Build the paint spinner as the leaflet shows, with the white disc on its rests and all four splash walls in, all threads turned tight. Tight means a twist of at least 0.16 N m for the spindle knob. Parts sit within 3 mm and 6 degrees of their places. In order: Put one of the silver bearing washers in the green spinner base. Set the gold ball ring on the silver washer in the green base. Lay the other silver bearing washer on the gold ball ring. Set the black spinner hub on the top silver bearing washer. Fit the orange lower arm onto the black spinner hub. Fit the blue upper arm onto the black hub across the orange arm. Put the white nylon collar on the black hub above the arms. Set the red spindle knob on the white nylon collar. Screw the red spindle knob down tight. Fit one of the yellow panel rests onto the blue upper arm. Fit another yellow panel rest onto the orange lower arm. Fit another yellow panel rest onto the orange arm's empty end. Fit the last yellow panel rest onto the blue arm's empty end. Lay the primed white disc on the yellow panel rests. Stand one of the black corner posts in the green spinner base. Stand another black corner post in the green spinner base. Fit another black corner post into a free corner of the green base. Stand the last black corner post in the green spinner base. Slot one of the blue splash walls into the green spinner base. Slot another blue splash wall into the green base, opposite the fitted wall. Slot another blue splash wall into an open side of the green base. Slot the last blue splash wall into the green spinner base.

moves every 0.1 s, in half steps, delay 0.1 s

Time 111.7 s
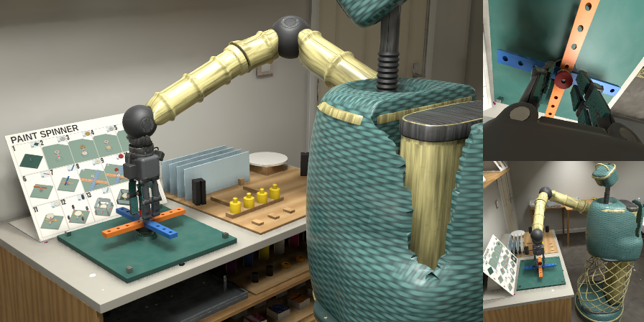C517 R436659667500600501575501434041e534557721

R500502500500394500500
R500500498500394500500
R502500500500394500500
R500502500500394500500
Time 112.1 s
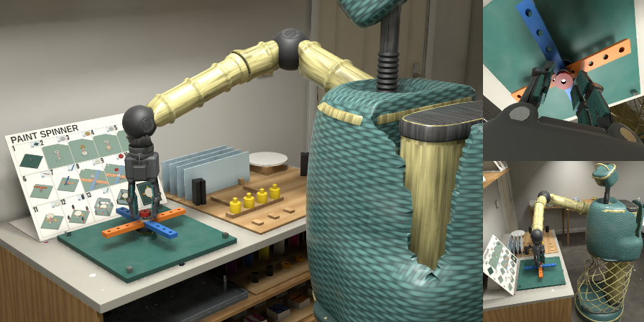C517 R436659667500600501600500508041e535566726

R500500498500392500500
R500500498500394498500e499526510
R500500500500394498500
R500502500500394500500
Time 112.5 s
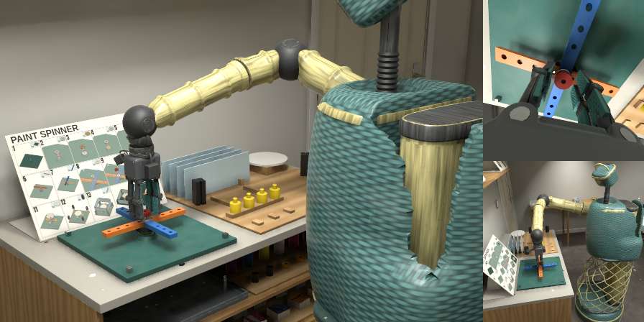C517 R436659667500600501564499577041e535573729

R500502500500396500482
R500500500500430500500
R500500500500472500500
hold
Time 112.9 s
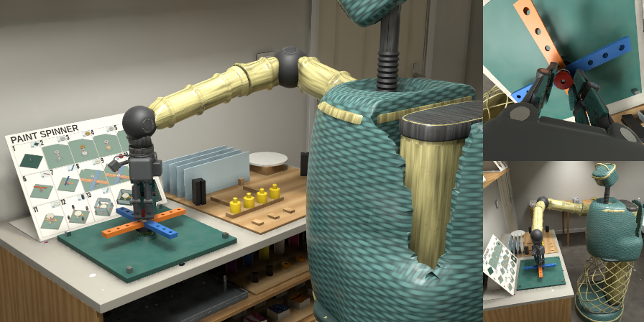C517 R436659667500600501500499600029e535578731

R500500500500504500500
R500500500500536500491
R500500500500576500500
R500500500500598500500
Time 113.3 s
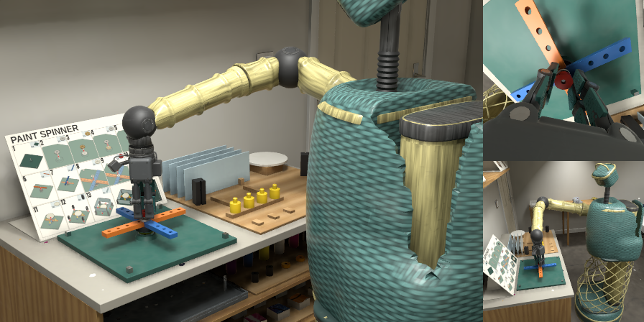C517 R436659667500600501508499600029e535578731

R500500500502602500500
R500500500502602500500
R500500500500604500500
R500500500502604500500
